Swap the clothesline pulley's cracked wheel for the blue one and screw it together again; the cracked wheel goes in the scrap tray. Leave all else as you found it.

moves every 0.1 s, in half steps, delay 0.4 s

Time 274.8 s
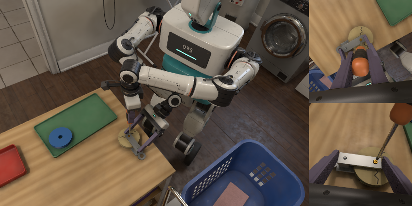C552 R493739381438563453439500580099e477655438 L489701389500600500473500596029e563640380

L502514500500466500500
L502514500500432498500e501492502
L500512500500406498500
L500512500500390498500
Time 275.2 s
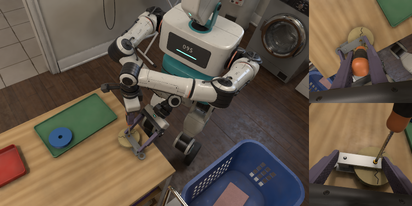C552 R493739381438563453439500579099e477655438 L489704389500600500473500596029e563642379

L500512500500382500500
L500510500500382500500
L500510498500382500500
L500510498500382500500e500482506
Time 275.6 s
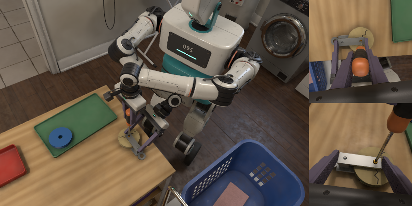C552 R493739381438563453439500579099e477655438 L489705389500600500426499567029e564640380

L500510498498380500500
L500510498499380498500
L500510498499382498500
L500510498499382498500
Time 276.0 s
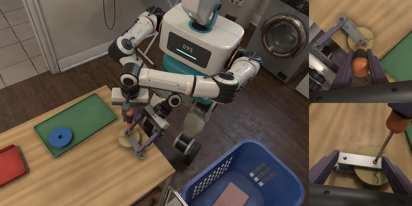C552 R493739381438563453439500580099e477655438 L489705389499600501401499484029e564638380

L501510496499382498500e498480514
L503510497499382498500
L503510497497382497500
L502510499497382497500
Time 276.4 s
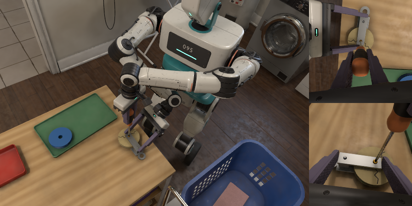C552 R493739381438563453439500580099e477655438 L489705389499600501451500413029e564634382

L503510497499382498500
L503510497499382498500
L502510499499380496500e492476525
L504510499499380496500
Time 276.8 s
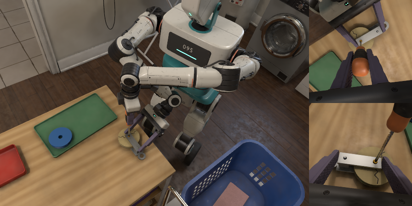C552 R493739381438563453439500580099e477655438 L488705389499600501537501407029e564630385

L504510499499382496500
L504510499499384496500
L504510501499396496500e492494515
R500500500 L504510501499416496500e494500509
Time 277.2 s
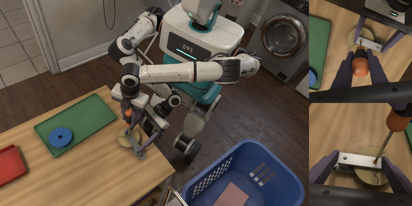C552 R493739381438563453439500580099e477655438 L488705389499600501596502471029e563625388

L504510501499452496500e495502505
Le495504503
hold
hold
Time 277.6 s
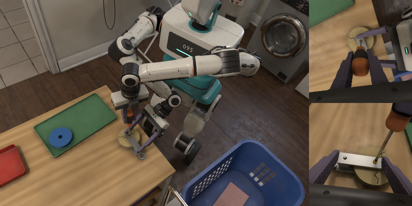C552 R493739381438563453439500580099e477655438 L489705389499600500587501550029e563621392

L504500499500510498500
L504490501500526498500
L502488500500552498500
L500494500500576500500
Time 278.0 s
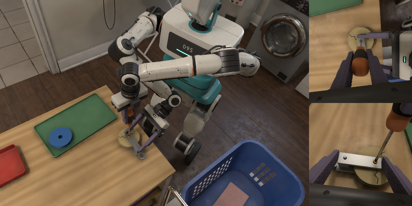C552 R493739381438563453439500580099e477655438 L488705389499600500579501561029e562621392

L498500500500596500500
L500498500500610500500
L500498500500616500500
L500500500500618500500
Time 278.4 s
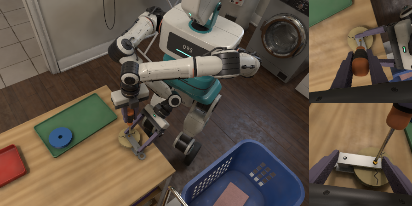C552 R493739381438563453439500579099e477655438 L489703389500600501593500536029e563622391

L500500500500618500500e501516488
L500500500500616500500
L500500500500616500500
L500500500500618500500
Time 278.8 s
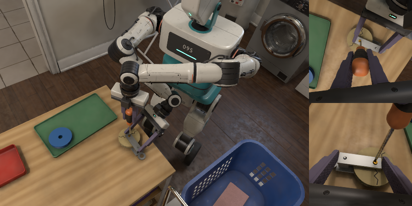C552 R493739381438563453439500580099e477655438 L489703389500600500589500455029e563626387

L500500500500618500500
L500500500500616500500
L500500500500616498500e497512495
L500500500500618498500
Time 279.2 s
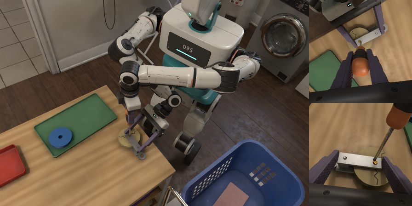C552 R493739381438563453439500580099e477655438 L489703389500600500521499402029e564630384

L500500502500618500500
L500500500500618500500
L500500500500618500500
L500500502500618498500
